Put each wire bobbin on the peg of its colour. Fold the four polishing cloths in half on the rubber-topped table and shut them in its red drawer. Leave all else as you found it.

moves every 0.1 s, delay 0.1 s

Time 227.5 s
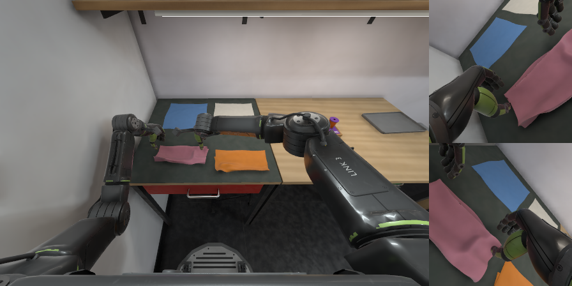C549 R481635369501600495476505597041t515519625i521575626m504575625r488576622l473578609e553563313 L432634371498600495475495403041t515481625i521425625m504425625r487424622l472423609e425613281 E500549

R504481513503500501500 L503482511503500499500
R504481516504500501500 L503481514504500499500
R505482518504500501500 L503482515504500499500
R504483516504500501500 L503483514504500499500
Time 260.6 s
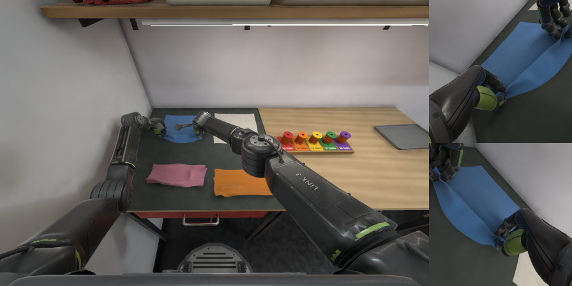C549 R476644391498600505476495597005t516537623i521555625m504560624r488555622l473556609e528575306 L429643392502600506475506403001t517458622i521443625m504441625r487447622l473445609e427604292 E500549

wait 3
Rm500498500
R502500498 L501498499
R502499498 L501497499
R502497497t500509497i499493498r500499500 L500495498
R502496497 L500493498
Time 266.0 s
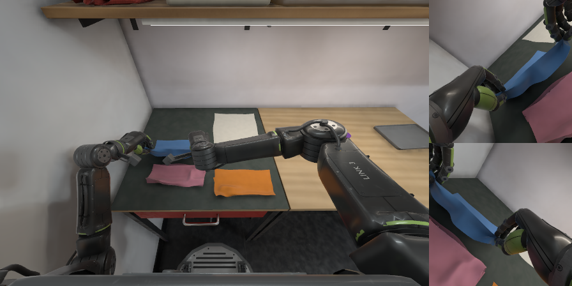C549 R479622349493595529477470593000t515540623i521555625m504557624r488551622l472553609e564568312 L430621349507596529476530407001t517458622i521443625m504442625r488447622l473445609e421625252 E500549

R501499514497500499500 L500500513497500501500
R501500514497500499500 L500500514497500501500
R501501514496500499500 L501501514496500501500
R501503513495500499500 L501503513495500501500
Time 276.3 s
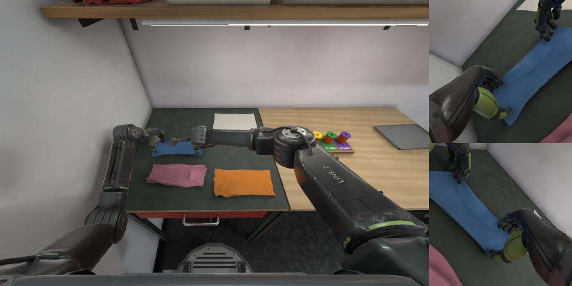C549 R475644370498600504476495597053t516511624i521579625m504581625r488579621l472581610e549573311 L430643373501600504475504403055t516491624i521420625m504420625r487419622l472417610e423616276 E500549

Rt500515498i500493499m500496499 Lt500486499i500507499m500503499
Rt500511499m500496500r500497500l500497500 Lt500483498i500507499m500504499
Ri500497500m500496500r500495500l500496500 Lt500485498i500506499m500504499r500503500l500503500
R501501501t499502500l500496500 Lt500493499m500504500r500505500l500505500
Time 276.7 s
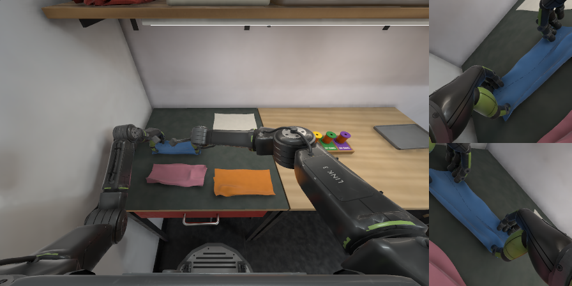C549 R476644369498600504476496597038t516521624i521571624m504577625r488574621l472575610e549573312 L430643373501600504475504403039t516479624i521427625m504423624r487425622l472423610e423616276 E500549

Rt499501500m500497500r500496500l500496500 Lt500499500i500502500r500506500l500506500
Rr500497500l500497500 Lm500503501r500505500
Rm500498500 Lt500502501l500503500
Rt499501500l500498500 Lr500502500
R502500500r500499500 L500499498t499502501i500500501m500502500l500502500
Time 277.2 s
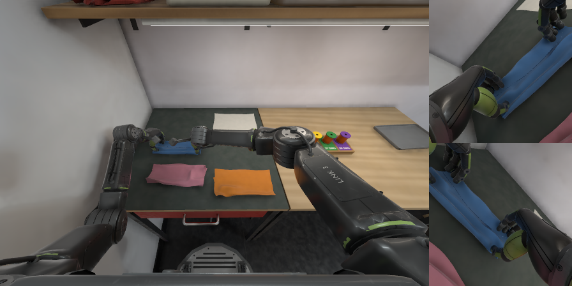C549 R475644369498600504476496597037t516520624i521570625m504574625r488568621l472570610e549573312 L430643373501600504475505403033t516476623i521430625m504427625r487432622l472430610e423616276 E500549

R502498500 L500497498r500502500
R502495500t499501500i500501500 L500495499i500501500m500502500l500502500
R501491499 L501492499m500502500r500502500l500502500
R501489498 L501489499
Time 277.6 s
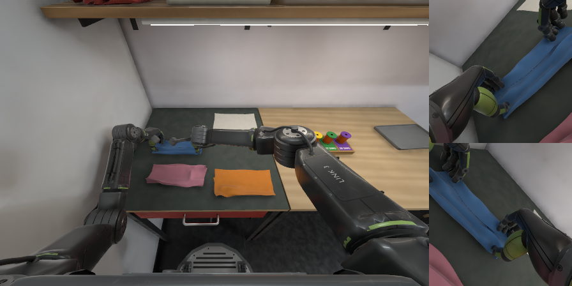C549 R476643369499600504476496597036t515520624i521570625m504573625r488567621l472569610e550572311 L430642373501600504475504403034t515478624i521430625m504429625r487434622l472432610e423616275 E500549

R501489498 L501489498t500506500i500492500m500493500r500491500l501489500
R501491498t500499500i500503500m500501500r500508500l500508500 L501490498t500504500i500493500m500494500r500491500l500491500
R501493497501500500500t500496500i500506500m500504500r500511500l500511500 L501492496t500505500i500494500m500494500r500489500l500489499
R502494495t500499500i500503500m500501500r500507500l500507500 L500494494501500500500t500499500i500500501m500501500r500497500l500498499
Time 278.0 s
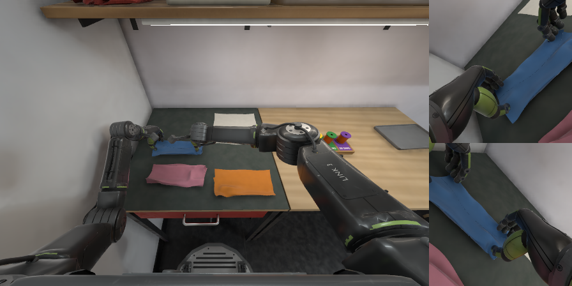C549 R476639369498600505476495597038t515520624i521572625m504574625r488571621l472573610e551570312 L430638372501600504475504403043t515482624i521424625m504424625r487427622l472424610e423616276 E500549

R502496493t500499500e505503499 L500496492t500499500r500499500
R502497492501500500500t500502500m500499500l500501499 L501497490501500500500t500497500i500501500m500501500r500501500l500502500
R503499491t500503500r500497500l500497500 L501498490t500496500i500502500r500503500l500503500
R503498492501500500500t501508500i500497500m500499500r500495500l500495500 L501498491501500500500t501492499i500504499m500501500r500505500l500505500
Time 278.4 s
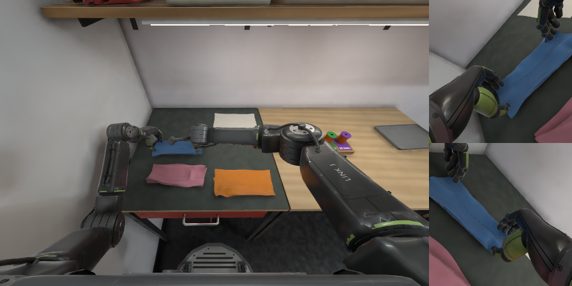C549 R476638366498600506476494597041t515519624i521575625m504575625r488576621l472578609e553571312 L429637370501600506475506403041t515481624i521425626m504425625r487425622l472423609e422617273 E500549

R503498492t500504500i500496500m500495500 L501499491t500496500i500505500m500505500
R502498491501500501500t500503500r500496500l500496500 L500498490501500499500t500497500i500505500r500504500l500504500
R502499492t499502500i500496500m500495500r500496500l500496500 L500498490t499498500i500504500m500505500r500503500l500503500
R503500493501500500500i500496500m500496500 L500499492501500500500t500501500i500501500m499500500
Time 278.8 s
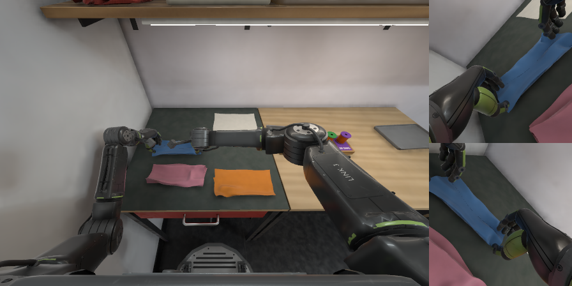C549 R477637363498600508476492597031t515525624i521571625m504570625r488570621l472572609e555571312 L429637365502600507475507403031t515475624i521430625m504429625r487430622l472428609e421619270 E500549

R502501494t500501500i500499500m500499500 L501500494t500496500i500502500m500501500
R501503496t501506499i500498500m500498500 L501503496t500502500i499500500
R501504498t500501500i500499500m500499500 L501504498t500496500i500503500m500502500
R501505499t501506499i500497500m500498500 L501505499t500501500i500501500m500499500
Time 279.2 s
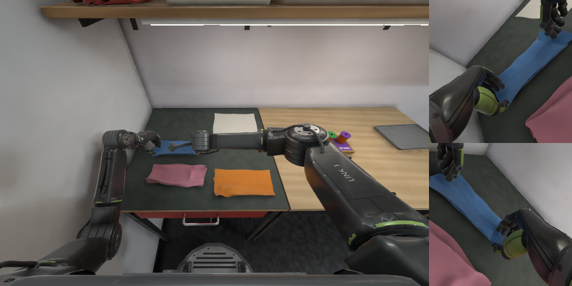C549 R477639361498600508476492597025t515528624i521568625m504568625r488568621l472570610e556571312 L429638363502600508475508403028t515474624i521432625m504431625r487432622l472430609e421620267 E500549

R501505499t500500501i500499500m500499500 L501505499t500495499i500503499m500501499
R501505499t500497501m500501500 L501505498t500501500i500501500m500500501
R501505499m500501500 L501505498i500499500m500502500
R501505499i500501500 L501505499t500502501
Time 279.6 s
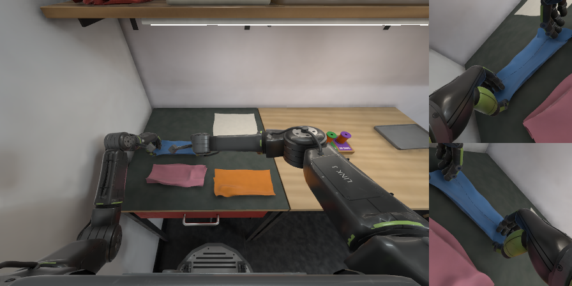C549 R478641361498600508476492597024t515528624i521567625m504567625r488568621l472570610e556573311 L429641363502600508475508403025t515472624i521434625m504431625r487432622l472430609e421621266 E500549

R501505499t500499500 L501505499
R501505499 L501504499
R501503499 L501502500
R501502499 L501501500
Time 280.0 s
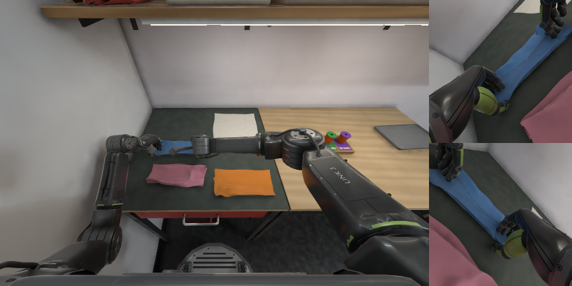C549 R477644361498600508476492597026t515526624i521567625m504567625r488568621l472570610e555574311 L429643363502600508475508403027t515474624i521433625m504432625r487432622l472430609e422621265 E500549

hold
L500502499
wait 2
Rt500501500m500499500l500498500 Lt500498500r500501500l500501500
Rt501503500r500495500l500495500 Lt500496499i500501500r500505500l500505500
Rt501508498i500497499m500498499 Lt500491498i500504499m500502500
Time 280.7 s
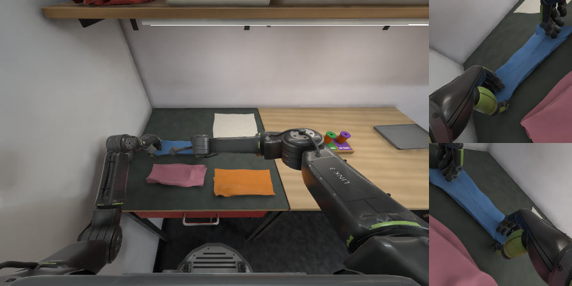C549 R477644362498600508476492597026t515526624i521567625m504567625r488568621l472570610e555574312 L429643364502600508475508403027t515474624i521433625m504432625r487432622l472430609e421621266 E500549

Rt501513497i500494499m500497499 Lt501485496i500507498m500503499r500504500
Rt502515496i500494499m500497499r500498500l500498500 L501501500m500503499
Rt501508498i500497500 Lt501490497i500504499m500503499r500502500l500502500
Rt501506499i500497500m500497500r500498500l500498500
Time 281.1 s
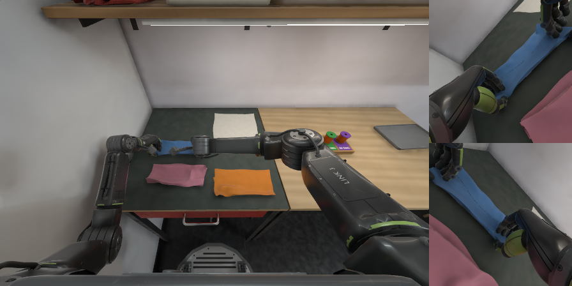C549 R477644362498600508476492597011t516537622i521562624m504565624r488563621l472565610e555574311 L429644364502600508475508403011t516462622i521439623m504434624r487437622l472435609e422621266 E500549

Ri500497499r500498500 Li500502500m500502500
Rt500503499m500497500r500498500l500498500 Lt500498500m500502500r500501500l500502500
Ri500497500m500497500r500497500l500497500 Lr500501500
Rt500502500i500498500 Lt500498500i500501500m500502500r500502500
